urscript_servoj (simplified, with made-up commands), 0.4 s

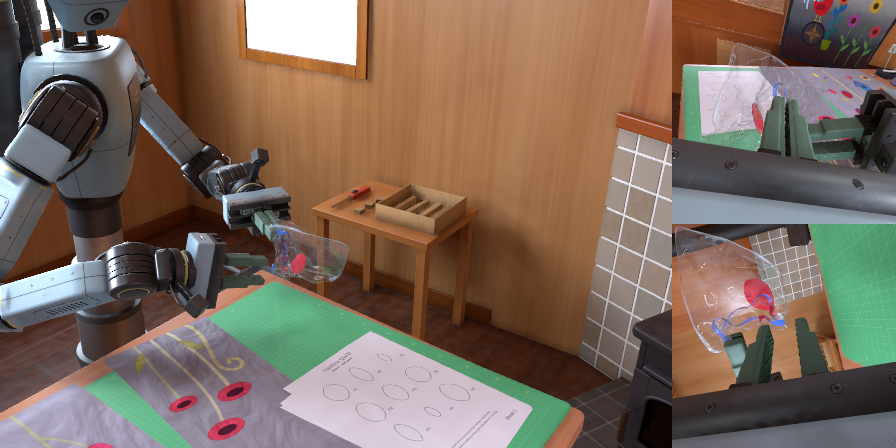R joints -38 20 38 137 -96 45 46, 323 -353 114, 90 36 -24, -23 -9 -97, 24. L joints 39 -10 -69 90 -157 24 11, 355 -322 166, 28 -96 -7, -96 -28 0, 2. Torso joints 310. Camera 311 -1371 661, 13 90 -42, 99 -13 1
right: servoj([-0.6716, 0.3461, 0.6681, 2.3955, -1.6787, 0.7820, 0.8074])
right: rq_move(200)
left: servoj([0.6829, -0.1690, -1.2090, 1.5624, -2.7393, 0.4211, 0.1974])
left: rq_move(251)
set_torso([0.310])

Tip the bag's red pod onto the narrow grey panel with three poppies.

right: servoj([-0.5949, 0.3662, 0.5895, 2.3793, -1.7909, 0.7749, 0.8870])
right: rq_move(209)
left: rq_move(250)
